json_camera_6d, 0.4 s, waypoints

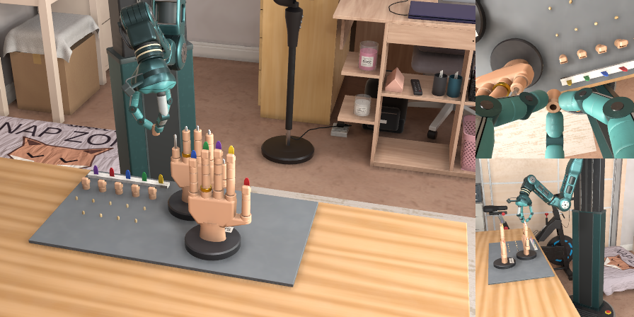R -189 -78 1664, -1 88 48, -50 -42 76, 12, tips 0 -16 150, 12 7 149, -12 7 150. Base. Camera 1792, 1 -88 -48
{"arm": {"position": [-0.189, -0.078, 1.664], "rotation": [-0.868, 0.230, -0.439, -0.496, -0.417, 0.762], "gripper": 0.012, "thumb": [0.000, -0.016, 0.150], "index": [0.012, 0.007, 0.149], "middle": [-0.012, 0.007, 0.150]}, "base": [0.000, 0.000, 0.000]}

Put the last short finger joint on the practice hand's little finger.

{"arm": {"position": [-0.146, -0.082, 1.636], "rotation": [-0.934, 0.164, -0.317, -0.357, -0.446, 0.821], "gripper": 0.000, "thumb": [0.000, -0.009, 0.147], "index": [0.004, 0.002, 0.145], "middle": [-0.004, 0.002, 0.145]}, "base": [0.000, 0.000, 0.000]}
